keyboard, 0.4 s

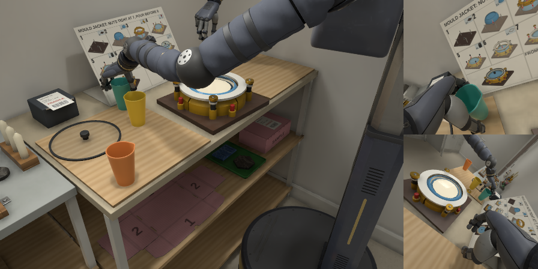R 27 423 1338, 0 100 0, -61 0 -79, 40, tips 14 19 124, 24 74 125, 6 75 125, -10 40 66, -21 39 60. L -283 510 1039, 0 98 20, 88 9 -46, 86, tips 15 3 125, 21 -97 126, 4 -97 125, -12 -97 121, -27 -98 106. Base. Camera 1396, 0 56 83, 100 1 0

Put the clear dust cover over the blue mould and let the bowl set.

L> r41 little -1 1 0
